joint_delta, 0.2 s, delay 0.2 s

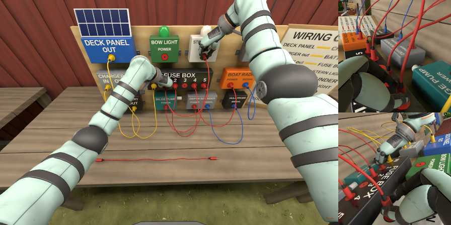R joints 102 24 4 27 85 -120 -47, 685 -155 372, 42 -9 -90, -4 99 -12, 0, tips 14 31 104, 13 51 106, 5 38 53. L joints 72 14 -17 68 69 -86 -47, 679 17 227, 69 7 -72, 2 99 12, 1, tips 15 -30 104, 13 -50 105, 6 -38 53. Torso joints 233. Base. Head 0 36. Camera 146 0 562, 72 0 -69, 0 -100 0

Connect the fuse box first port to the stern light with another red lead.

R456516566522553537491499t502529485i507468483m500499500 L452499554506534597441499t502471485i506528485m500500500 B500500500 E499499
